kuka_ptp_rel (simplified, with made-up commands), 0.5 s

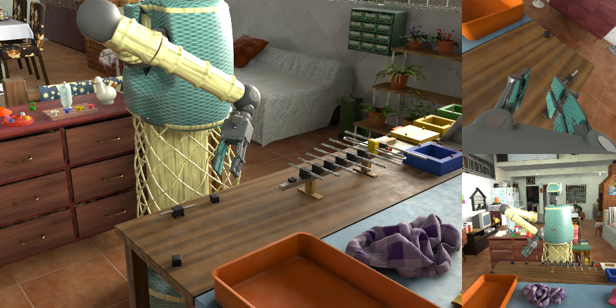R joints 114 33 51 123 64 93 145, 686 -206 132, 43 -55 -71, -80 -59 -3, 42. Torso joints 635. Base. Camera 1850 -865 706, -80 47 -37, 50 87 0

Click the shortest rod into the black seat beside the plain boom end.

PTP_REL {A1 -0.63, A2 5.67, A3 -1.46, A4 -3.23, A5 7.72, A6 4.12, A7 7.94}
